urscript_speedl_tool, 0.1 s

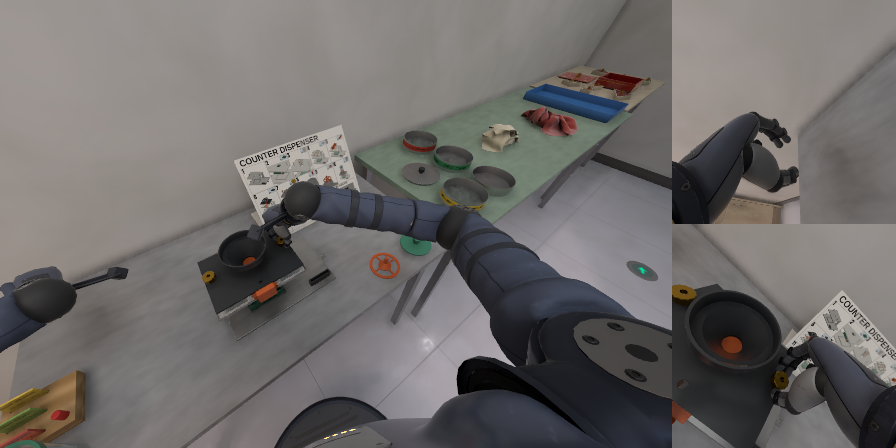R -148 490 402, -1 100 1, -71 -1 70, 24, tips 15 23 124, 24 62 126, 6 62 125, -10 40 66, -22 40 59. L -638 510 242, -49 87 -6, 66 33 -68, 38, tips 15 -20 124, 24 -73 126, 6 -73 125, -10 -40 66, -21 -39 60. Base. Head -21 47. Camera 662, 0 73 68, 100 0 0

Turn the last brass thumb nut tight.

speedl(in_tool([0.000, 0.000, 0.000, 0.00, 0.00, 0.00]), a=5) # right
rq_move(200) # right
set_thumb([0.004, 0.045, -0.005]) # right
set_index([-0.004, -0.029, 0.001]) # right
set_middle([0.000, 0.000, 0.000]) # right
set_ring([0.000, 0.000, 0.000]) # right
set_little([0.000, 0.000, 0.000]) # right
speedl(in_tool([0.000, 0.000, 0.000, 0.00, 0.00, 0.00]), a=5) # left
rq_move(155) # left
set_thumb([0.000, 0.000, 0.000]) # left
set_index([0.000, 0.000, 0.000]) # left
set_middle([0.000, 0.000, 0.000]) # left
set_ring([0.000, 0.000, 0.000]) # left
set_little([0.000, 0.000, 0.000]) # left
set_base([0.000, 0.000, 0.00])
set_head([0.00, 0.00])
